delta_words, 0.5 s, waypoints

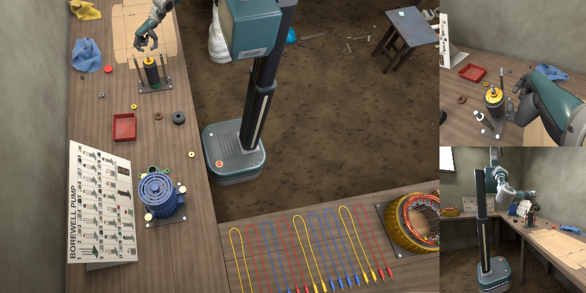R -298 1047 976, 9 86 -50, -99 1 -16, 13, tips 18 27 109, 17 68 112, 6 43 74, -10 40 66, -22 39 59. Base. Camera 2036, 2 90 43, 100 -3 0

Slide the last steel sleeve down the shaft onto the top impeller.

R down 1 away 1 open 56t497462515i498537512m500500500r500500500l501500500 B500500500
